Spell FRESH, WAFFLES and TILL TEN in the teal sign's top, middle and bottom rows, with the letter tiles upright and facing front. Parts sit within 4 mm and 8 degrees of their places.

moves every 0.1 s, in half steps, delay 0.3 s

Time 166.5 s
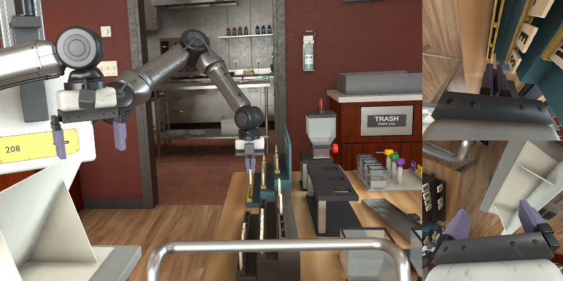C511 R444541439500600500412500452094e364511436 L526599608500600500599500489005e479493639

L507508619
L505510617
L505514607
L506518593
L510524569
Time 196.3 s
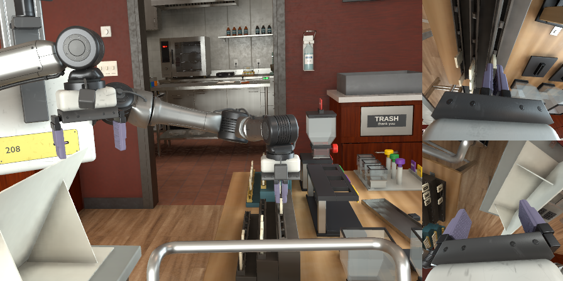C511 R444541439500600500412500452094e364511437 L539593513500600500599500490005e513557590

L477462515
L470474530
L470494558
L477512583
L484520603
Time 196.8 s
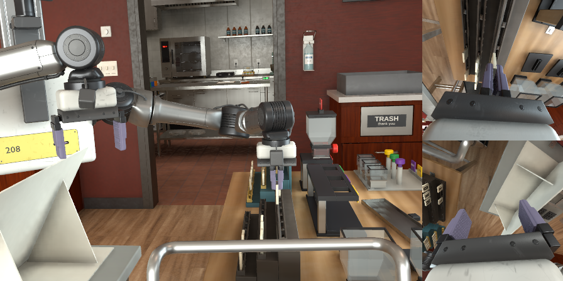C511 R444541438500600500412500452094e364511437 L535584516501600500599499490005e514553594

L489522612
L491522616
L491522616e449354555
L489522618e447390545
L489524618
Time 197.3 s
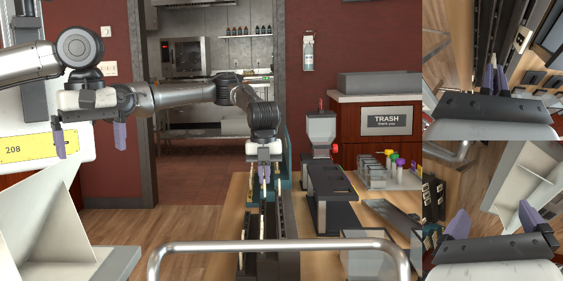C511 R444541439500600500412500452094e364511437 L530588539501600500599499489005e509529614

L491524618
L491522616
L491522616
L489524616
L489524616
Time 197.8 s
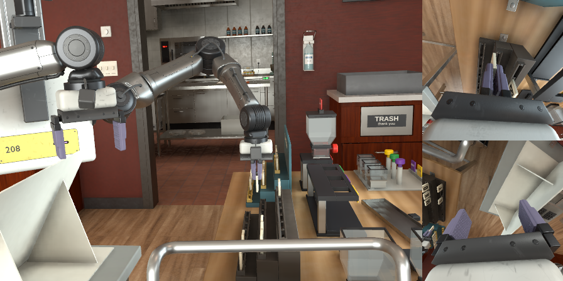C511 R444541439500600500412500452094e364511437 L527594572500600500599500489005e493498627

L491524616
L491528612
L494532602
L497534580
L501532556
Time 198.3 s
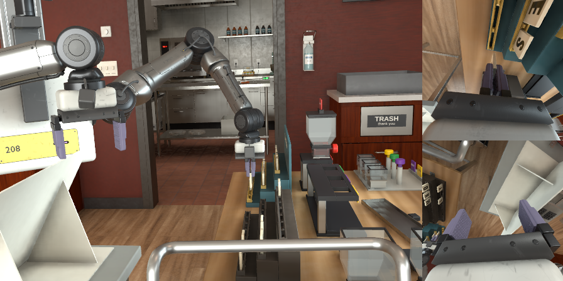C511 R444541439500600500412500452094e364511437 L525601602500600500599500489005e483492634

L504524530
L505516510
L504508500
L502506500
hold
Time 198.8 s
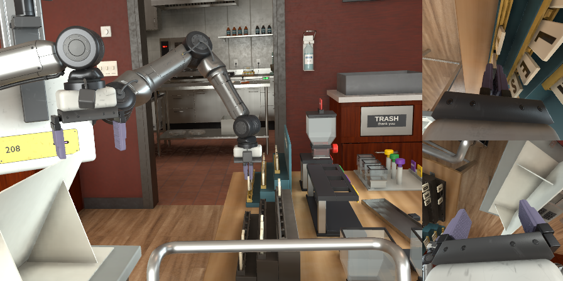C511 R444541439500600500412500452094e364511437 L525608615500600500599500489005e482495637

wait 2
L500500498
L500504498
L500508498
L500512498
L500512500
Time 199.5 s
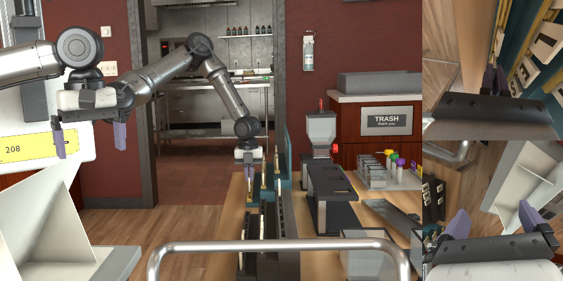C511 R444541439500600500412500452094e364511437 L525609615500600500599500489005e483496637

L500512500
L500512500
L500512500
L500510500
L500506500
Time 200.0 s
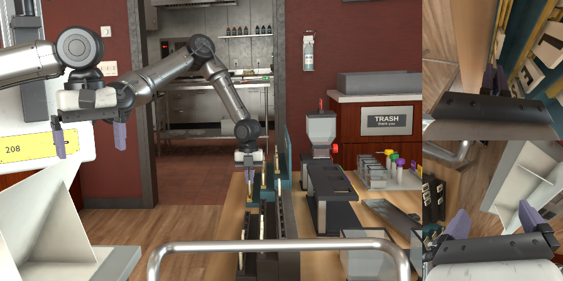C511 R444541439500600500412500452094e364511437 L525612614500600500599500489005e485498636

hold
hold
L500500500500500500513
hold
hold
hold
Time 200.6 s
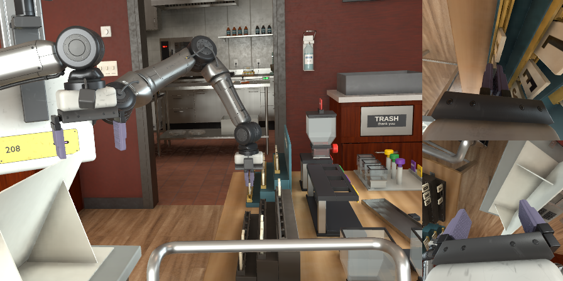C511 R444541439500600500412500452094e364511437 L525613614500600500599500489005e486499636

hold
hold
L500496500
L500486500
L500474500
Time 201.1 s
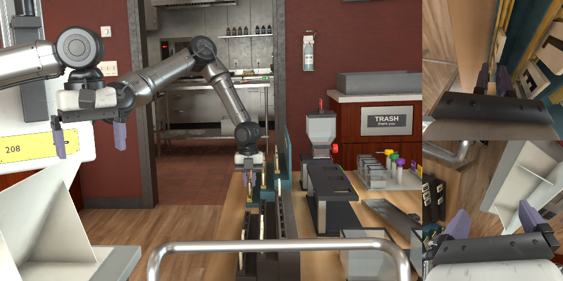C511 R444541439500600500412500452094e364511437 L525613614500600500599500489018e486499636

L496464498
L491464489
L488476469
L487488443
L493492413
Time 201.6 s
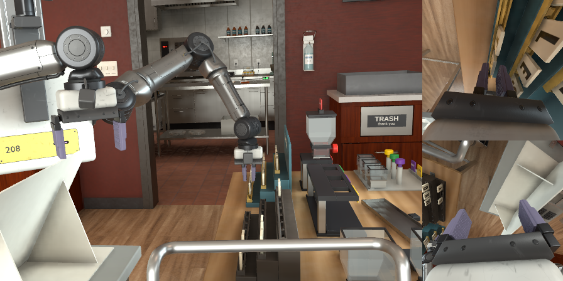C511 R444541439500600500412500452094e364511437 L525608614500600500599500489018e483496637

L497492394
L499492386
L499490384
L499490382
L499490380
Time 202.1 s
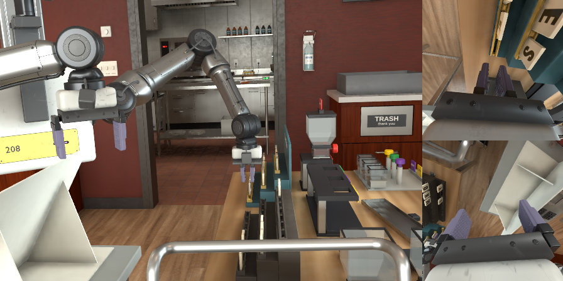C511 R444541439500600500412500452094e364511437 L523604592500600500599500489018e488495630

L499490382
L499490382
L499490382
L499490380
L499490382
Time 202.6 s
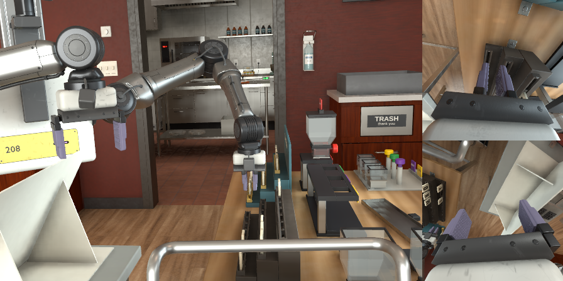C511 R444541439500600500412500452094e364511437 L523601561500600500599500489018e500507623

L501490382
L499492382
L499492382
L499490382e519618393
L499490382
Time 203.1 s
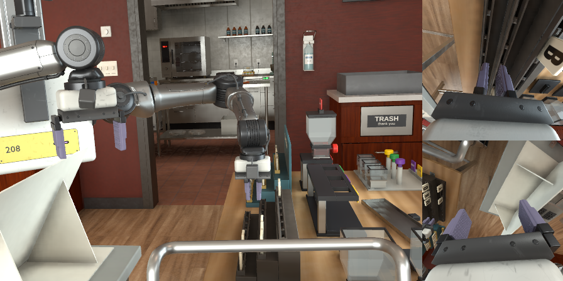C511 R444541439500600500412500452094e364511437 L523599533500600500599500489018e509530614

L499492382
L501498392
L503504412
L506506438
L506506466
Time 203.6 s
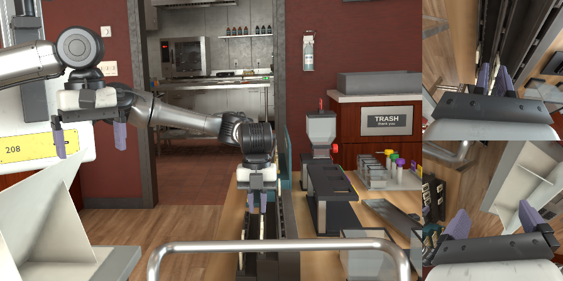C511 R444541439500600500412500452094e364511437 L523597500500600500599500490018e513562581

L505504488
L504504498
hold
hold
L500516498
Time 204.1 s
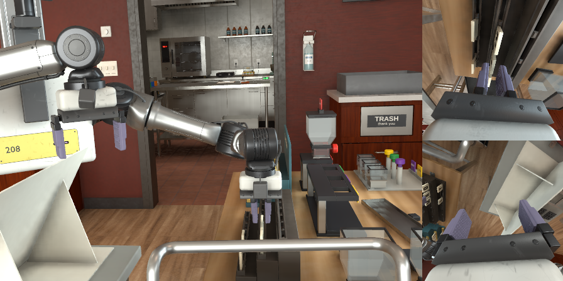C511 R444541439500600500412500452094e364511437 L524598492500600500599500490018e512565571

L500530498
L500532500
L500522500
hold
hold
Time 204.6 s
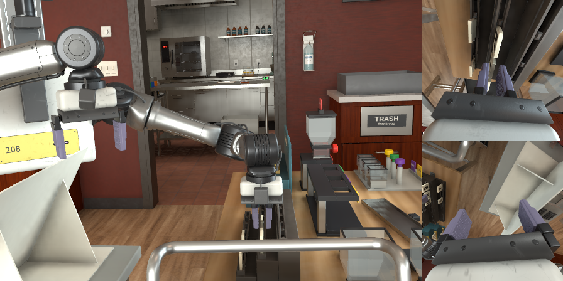C511 R444541439500600500412500452094e364511437 L524602491500600500599500489018e512567571

hold
L500500502500500500482
hold
L500500500
hold
hold
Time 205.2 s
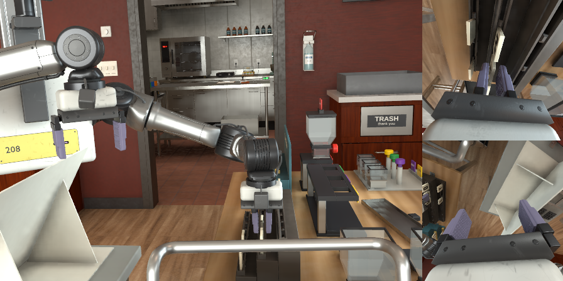C511 R444541439500600500412500452094e364511437 L524604491500600500599500489018e511567571

hold
hold
hold
L500494500
L500484500
L498470500
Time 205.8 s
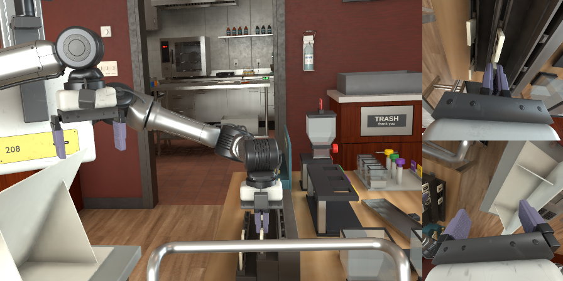C511 R444541439500600500412500452094e364511437 L524604491500600500599500489005e511567571

L494458502
L485456509
L475464518
L474480538
L480496563
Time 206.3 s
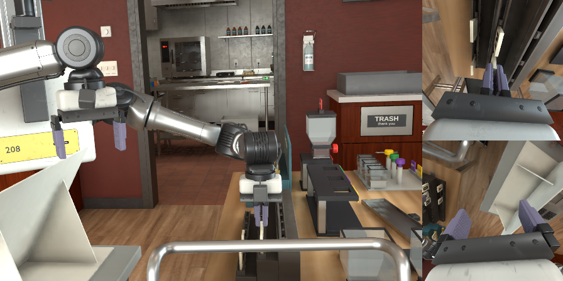C511 R444541439500600500412500452094e364511437 L524598491500600500599500490005e512565571

L493506586
L500510604
L505510615
L505512619
L505510619
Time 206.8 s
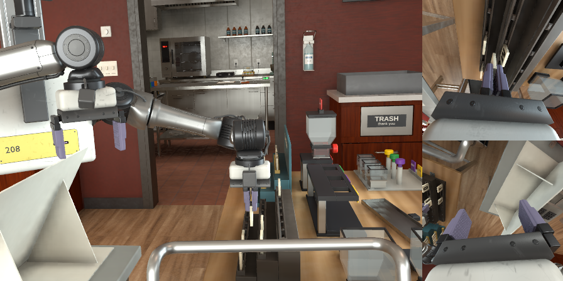C511 R444541439500600500412500452094e364511437 L519594506501600500599499490005e513558590

L505510619
L505510619
L505510619e457358553
L505510619e451382545
L505510619
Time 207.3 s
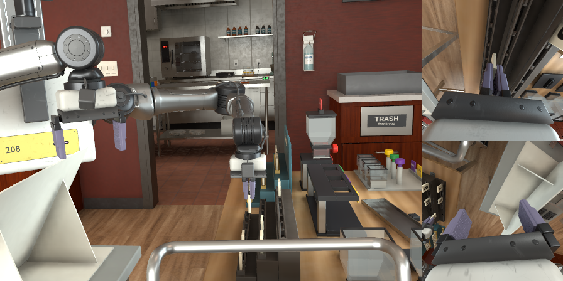C511 R444541439500600500412500452094e364511437 L520597534501600500599499489005e509532613

L505510619
L505510619
L507510619
L505510617
L505514613
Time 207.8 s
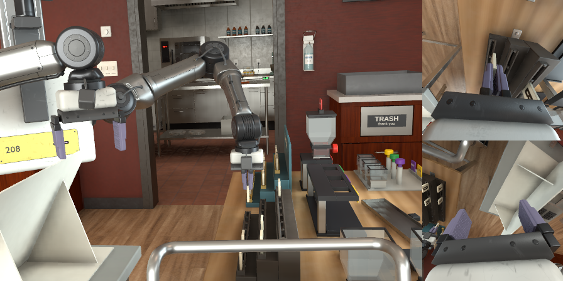C511 R444541439500600500412500452094e364511437 L521600567500600500599500489005e495499625

L504518604
L507522587
L508526563
L508524537
L505518514
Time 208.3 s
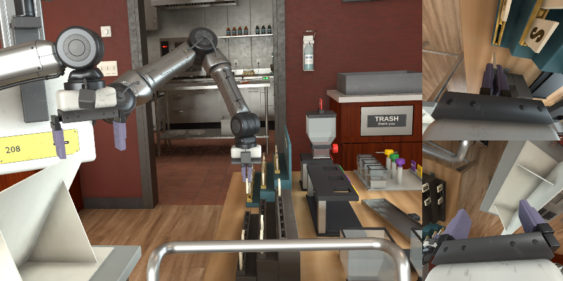C511 R444541439500600500412500452094e364511437 L522604596500600500599500489005e486492631

L504512504
hold
L502504500
hold
hold
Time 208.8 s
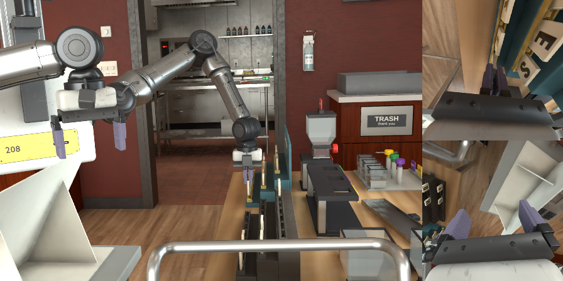C511 R444541439500600500412500452094e364511437 L523608603500600500599500489005e487495632

hold
L502500500
L502504498
L502508498
L502512498
L500512500
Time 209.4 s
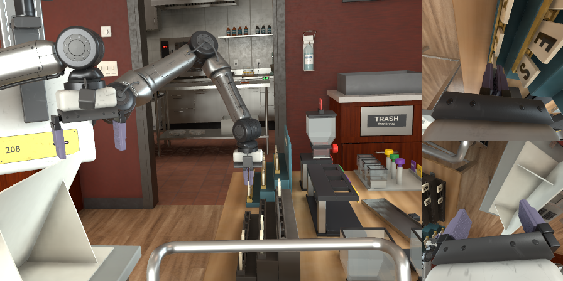C511 R444541439500600500412500452094e364511437 L524609603500600500599500489005e488495632

L500512500
L500512500
L500512500
L500510500
hold
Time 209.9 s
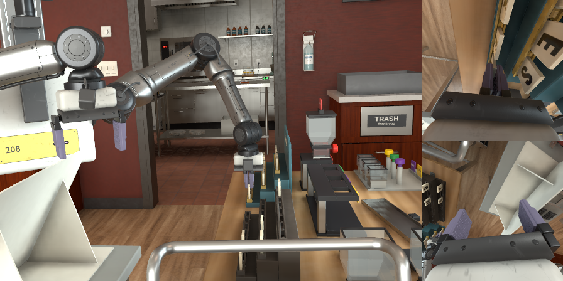C511 R444541439500600500412500452094e364511437 L524612603500600500599500489005e489498631

hold
hold
L500500500500500500513
hold
hold
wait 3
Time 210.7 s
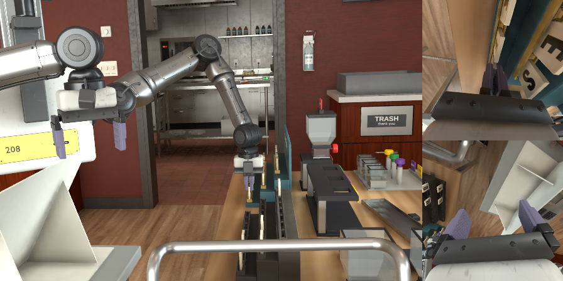C511 R444541439500600500412500452094e364511437 L524613603500600500599500489005e490498631

L500496500
L500484500
L498472500
L494462500500498500500
L486458499500496500500
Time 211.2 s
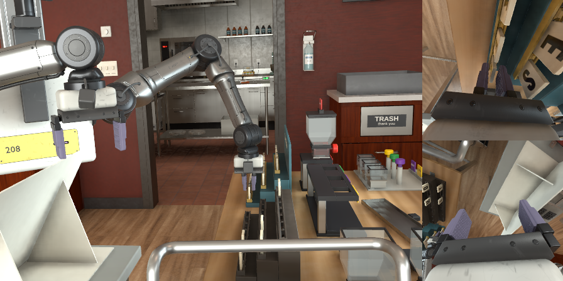C511 R444541439500600500412500452094e364511437 L524613603500600500599500489018e489498631

L474456496500488500500
L462452492500480500540
L455440487500472500540
L451426483500466500540
L449420483498462502540
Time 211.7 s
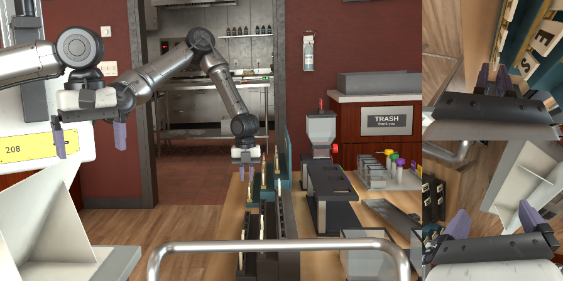C511 R444541439500600500412500452094e364511437 L520603602500600500600500495018e482488632

L447418481498460502540
L447418481500458502540
L449422481500462500540
L457436483500468500540e428482528
L467448488500474502500e431542582
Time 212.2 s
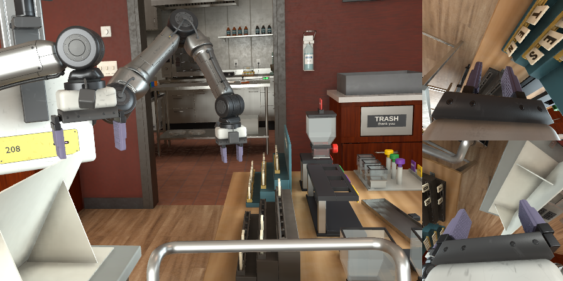C511 R444541439500600500412500452094e364511437 L507583598501600500596500527049e466471631

L473456490498478502500e439586608
L469450490498476500500e443606605
L461438484500470500500e452612591
L455426481500466500500e462602570
L451422483500462502500e473578546
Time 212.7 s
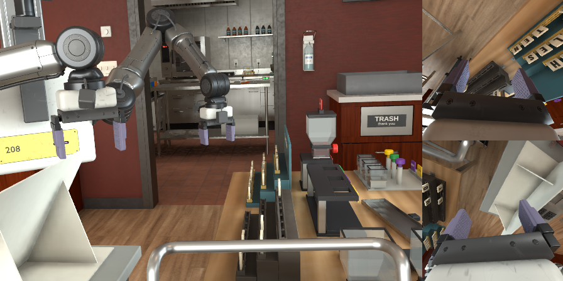C511 R444541439500600500412500452094e364511437 L498569594500600500587500549089e452476643

L453424483500464502500e486556527
L459434485500468502500e501544516
L471448488500476502500e511536511
L483468491500486502500e514524507
L492486496500494502500e512516503
